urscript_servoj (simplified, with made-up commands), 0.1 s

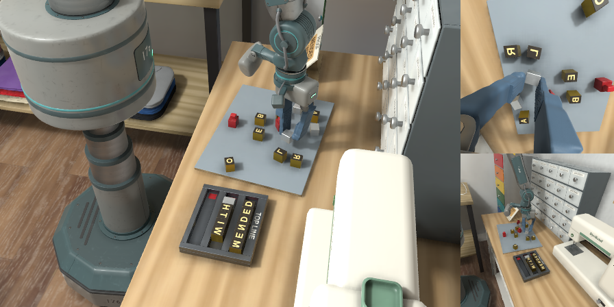R joints 21 54 105 0 20 -74, 524 -190 812, 1 -1 -100, -80 59 -1, 23. Torso joints 266. Camera 489 -1059 1581, -8 71 -70, 100 9 -2
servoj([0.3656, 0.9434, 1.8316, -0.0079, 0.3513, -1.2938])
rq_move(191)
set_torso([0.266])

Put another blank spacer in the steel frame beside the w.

servoj([0.3878, 0.8967, 1.8431, 0.0009, 0.3937, -1.2401])
rq_move(255)
